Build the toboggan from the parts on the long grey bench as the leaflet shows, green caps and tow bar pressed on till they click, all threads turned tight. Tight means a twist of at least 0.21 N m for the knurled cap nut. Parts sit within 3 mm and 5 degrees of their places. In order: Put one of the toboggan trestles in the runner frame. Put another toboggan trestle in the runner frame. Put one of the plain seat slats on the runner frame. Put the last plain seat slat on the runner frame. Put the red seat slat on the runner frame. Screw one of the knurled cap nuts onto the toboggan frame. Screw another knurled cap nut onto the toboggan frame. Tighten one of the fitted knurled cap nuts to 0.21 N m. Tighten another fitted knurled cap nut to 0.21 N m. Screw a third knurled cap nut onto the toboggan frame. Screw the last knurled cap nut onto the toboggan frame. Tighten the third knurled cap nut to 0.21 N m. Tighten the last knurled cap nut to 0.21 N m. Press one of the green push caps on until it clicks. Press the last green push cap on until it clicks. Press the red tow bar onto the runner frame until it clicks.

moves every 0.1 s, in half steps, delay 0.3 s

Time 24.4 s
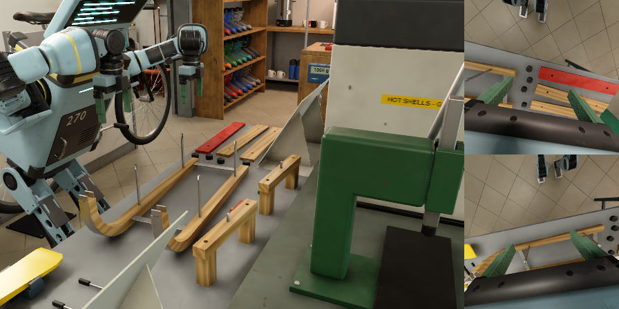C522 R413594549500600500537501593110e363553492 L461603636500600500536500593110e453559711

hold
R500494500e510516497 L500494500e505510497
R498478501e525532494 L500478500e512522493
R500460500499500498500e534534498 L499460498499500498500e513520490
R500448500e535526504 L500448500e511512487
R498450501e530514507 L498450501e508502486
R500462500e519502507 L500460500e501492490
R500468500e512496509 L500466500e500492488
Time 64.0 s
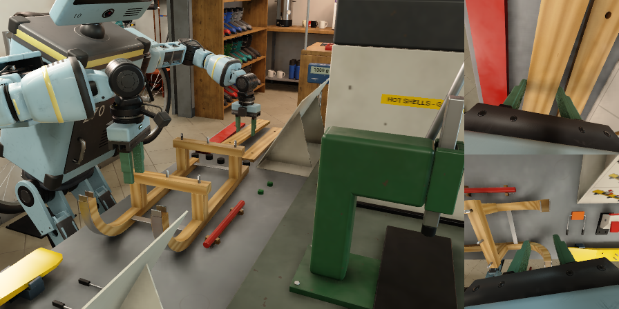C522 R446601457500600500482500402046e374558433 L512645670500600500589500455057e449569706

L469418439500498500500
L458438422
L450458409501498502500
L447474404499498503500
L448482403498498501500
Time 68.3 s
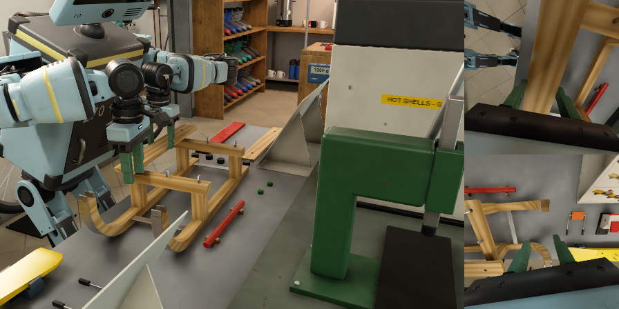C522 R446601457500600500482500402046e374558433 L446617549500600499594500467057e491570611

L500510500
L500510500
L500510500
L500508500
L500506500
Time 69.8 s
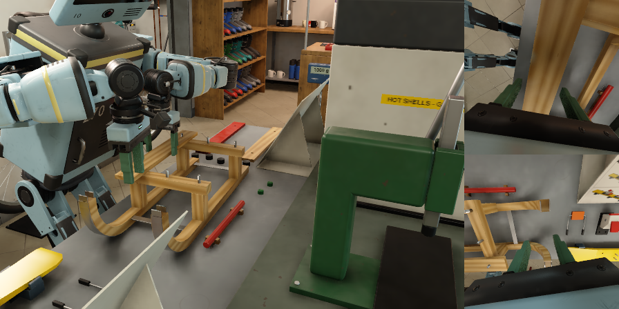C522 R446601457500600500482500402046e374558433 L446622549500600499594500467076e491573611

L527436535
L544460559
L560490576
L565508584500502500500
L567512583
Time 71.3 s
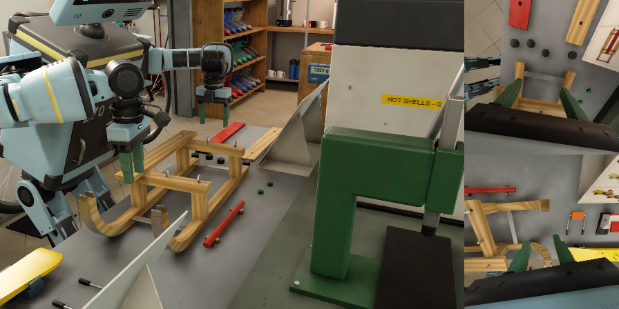C522 R446601457500600500482500402046e374558433 L485615600500600499593500464076e483570674

L567514583
L564514583
L565514584
L567514583e474492523
L567514583e480492517
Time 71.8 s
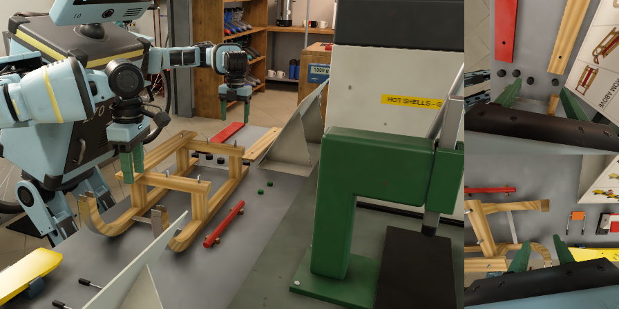C522 R446601457500600500482500402046e374558433 L503619623500600499593500463076e470570690

L565512584502502499500e486498511
L564514583e491500508
L562514579
L553516569
L543520553
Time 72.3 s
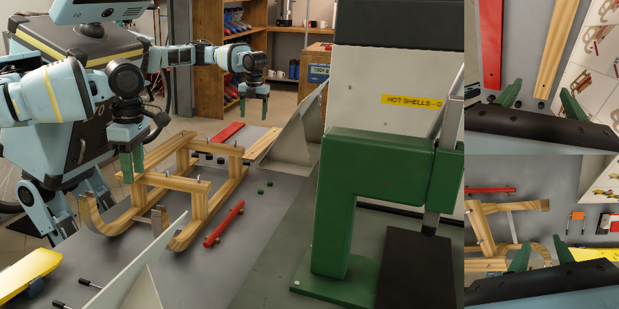C522 R446600457500600500482500402046e374557433 L520622646500600500593500463076e464569696

L526528531
L509530511500502500500
L502518499
L499506498
hold
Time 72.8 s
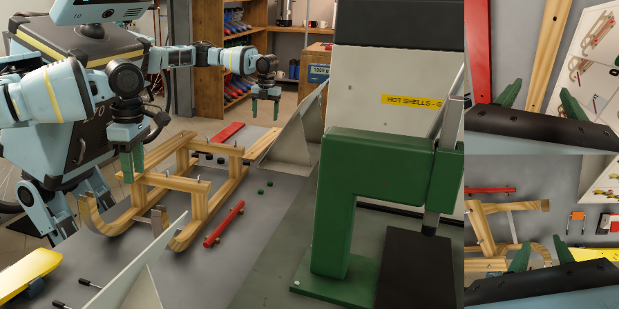C522 R446601457500600500482500402046e374558433 L531628660500600500593500462076e464570696

hold
hold
L500520500
L501542502
L501564502502498499500
L500576504
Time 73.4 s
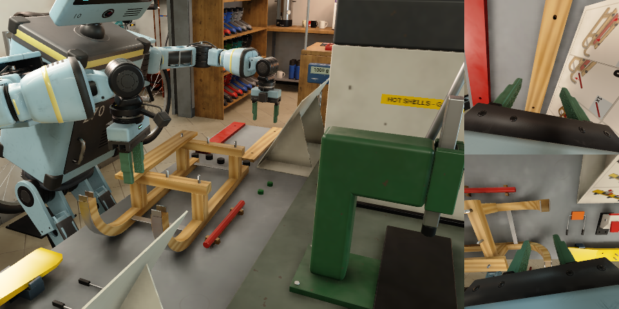C522 R446601457500600500482500402046e374558433 L531630660500600500592500462076e464571696

L499574503
L501562502
L500548500
L498536501
L500520500
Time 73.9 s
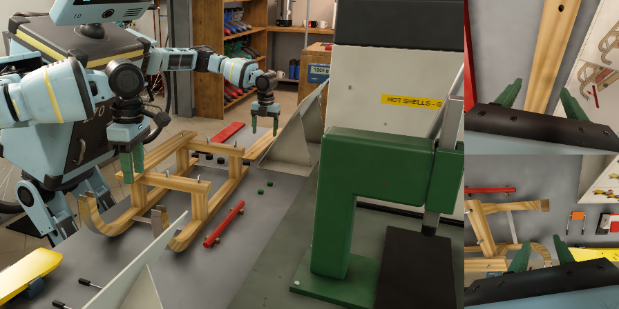C522 R446601457500600500482500402046e374558433 L531646661500600501593500463076e465575695

hold
L500500500
hold
hold
hold
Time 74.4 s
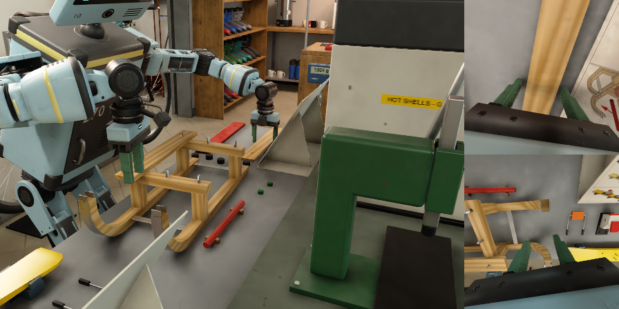C522 R446601457500600500482500402046e374558433 L532654661500600501593500463076e466577693

L500500500500500500460
L500500500500500500460
L500500500500500500460
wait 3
L500500500500500500460
L500500500500500500490
L500488500500500500490
L500470500499500498490
L500442500e494478509
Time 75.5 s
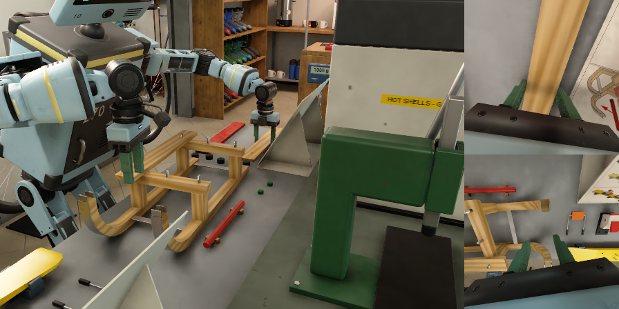C522 R446601457500600500482500402046e374558433 L532654661500600501593500463058e466577693

L499414498500500500500e492472510
L499398494e494472509
L495396484e497474507
L492396472
L486402455
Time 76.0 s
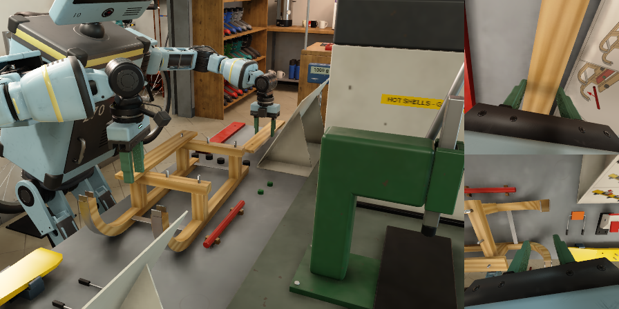C522 R446600457500600500482500402046e374557433 L532645661501600500593499463057e464573695

L480416437
L473432420
L470450408
L469470401500498500500
L467484398
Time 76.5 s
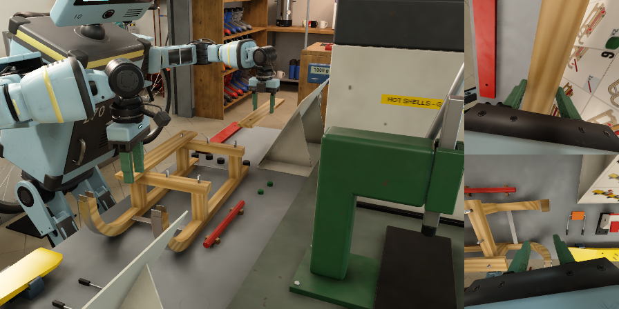C522 R446600457500600500482500402046e374558433 L528617651501600500593499463057e466568695

L466492396
L466496396498500501500e541498448
L466498396e543496440
L467498395e542498436
L466500396e542502431
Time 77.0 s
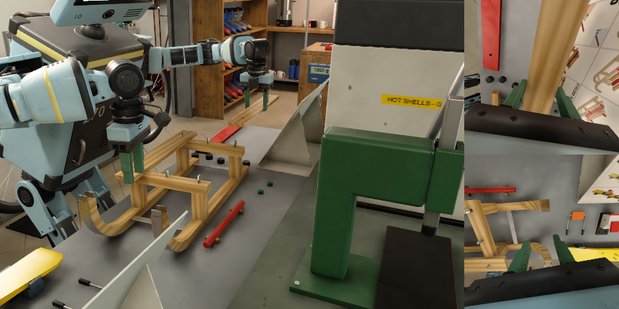C522 R446601457500600500482500402046e374558433 L520609625501600501593499464057e475568685

L465498395498498501500e541500422
L466498396e535500421
L466496396e532498416
L466498396500500500500e529498411
L466500396e524500407
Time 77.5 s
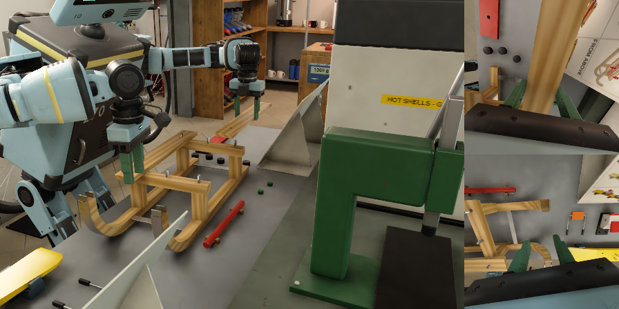C522 R446601457500600500482500402046e374558433 L511609596500600500594500465057e486567667

L467496395e517496407
L466498396e510496404
L466498396500498500500e505496402
L466498396e499496401
L467498398e493496403
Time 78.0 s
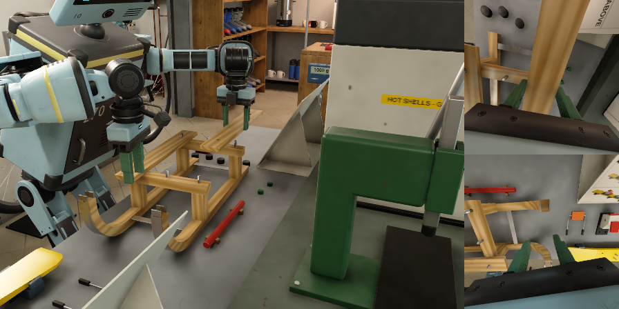C522 R446600457500600500482500402046e374558433 L502608568500600500594500465057e493567643

L469500406497500499500e487496411
L472504418e484498422
L481514443
L491528475
L500524496
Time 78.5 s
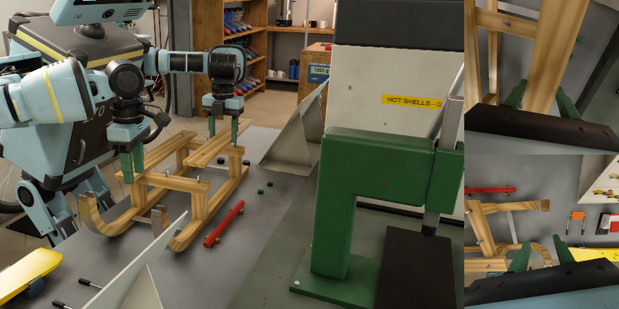C522 R446601457500600500482500402046e374558433 L494608543500600501594500466057e492566616

hold
hold
hold
hold
hold
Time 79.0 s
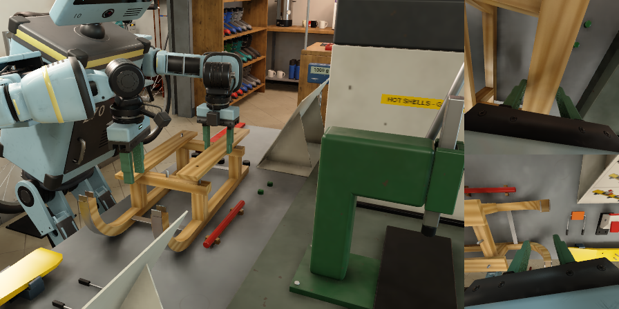C522 R446601458500600500482500402046e374558433 L490613533500600500594500466057e491568609

L500500500500498500500
L502502503
L505504504503498501500
L504508502
L501510502
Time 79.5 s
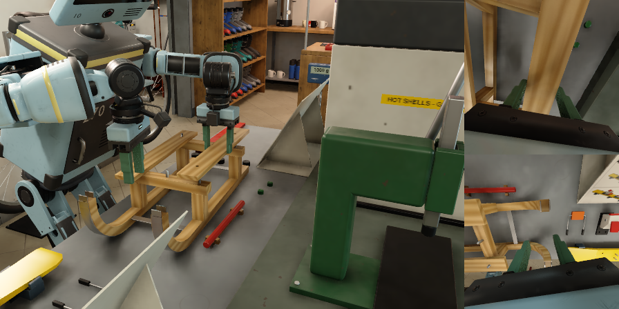C522 R446601457500600500482500402046e374558433 L490613533500600500594500467057e491568609

L500510500
L500508500
L500508500
L500510500
L500510500
